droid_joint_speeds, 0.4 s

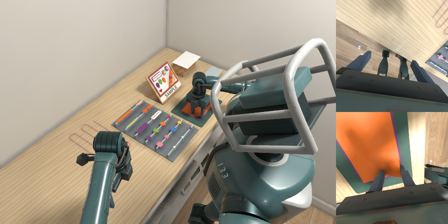R joints -38 61 35 117 -110 98 -63, 259 -473 15, -8 4 -100, -95 31 9, 44. L joints 101 35 -83 109 -77 100 -104, 402 110 229, 0 0 -100, 0 -100 0, 110. Torso joints 421. Base. Camera 173 421 920, 18 -68 -71, -96 -29 2

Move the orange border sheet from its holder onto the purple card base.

[-0.01, -0.01, -0.03, 0.00, -0.01, 0.00, 0.01, 0.44, 0.00, -0.01, 0.00, -0.01, 0.00, 0.00, 0.00, 0.00, 0.001, 0.000, 0.000, 0.000]
